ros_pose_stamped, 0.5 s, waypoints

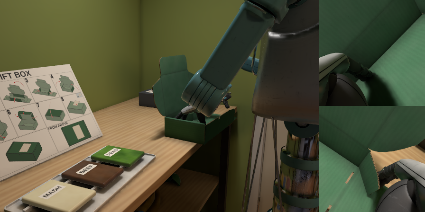R 401 -194 863, -27 11 -96, 96 2 -27, 96, tips 16 -12 123, 21 106 124, 4 106 125. L 381 38 815, 3 0 -100, -100 -2 -3, 96, tips 15 12 122, 21 -104 125, 4 -106 125. Base. Camera -160 946 1181, 59 -77 -24, -80 -61 0
right_pose: {position: {x: 0.4007, y: -0.1941, z: 0.8634}, orientation: {x: -0.699, y: -0.700, z: 0.056, w: 0.137}}
right_gripper: {position: 0.0960}
right_thumb: {thumb_x: 0.0156, thumb_y: -0.0123, thumb_z: 0.1229}
right_index: {index_x: 0.0212, index_y: 0.1057, index_z: 0.1239}
right_middle: {middle_x: 0.0040, middle_y: 0.1064, middle_z: 0.1251}
left_pose: {position: {x: 0.3811, y: 0.0381, z: 0.8147}, orientation: {x: -0.712, y: 0.702, z: -0.012, w: 0.010}}
left_gripper: {position: 0.0960}
left_thumb: {thumb_x: 0.0148, thumb_y: 0.0123, thumb_z: 0.1220}
left_index: {index_x: 0.0208, index_y: -0.1039, index_z: 0.1248}
left_middle: {middle_x: 0.0037, middle_y: -0.1062, middle_z: 0.1249}
base: {forward: 0.0000, left: 0.0000, turn_left: 0.000}

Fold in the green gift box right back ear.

right_pose: {position: {x: 0.3803, y: -0.1721, z: 0.8673}, orientation: {x: -0.615, y: -0.759, z: 0.160, w: 0.142}}
right_thumb: {thumb_x: 0.0155, thumb_y: -0.0118, thumb_z: 0.1229}
right_index: {index_x: 0.0213, index_y: 0.1060, index_z: 0.1241}
right_middle: {middle_x: 0.0041, middle_y: 0.1060, middle_z: 0.1249}
left_pose: {position: {x: 0.3796, y: 0.0392, z: 0.7998}, orientation: {x: -0.708, y: 0.706, z: -0.004, w: 0.003}}
left_gripper: {position: 0.0875}
left_thumb: {thumb_x: 0.0158, thumb_y: 0.0063, thumb_z: 0.1240}
left_index: {index_x: 0.0208, index_y: -0.1058, index_z: 0.1246}
left_middle: {middle_x: 0.0073, middle_y: -0.1068, middle_z: 0.1261}
base: {forward: 0.0001, left: 0.0000, turn_left: 0.000}
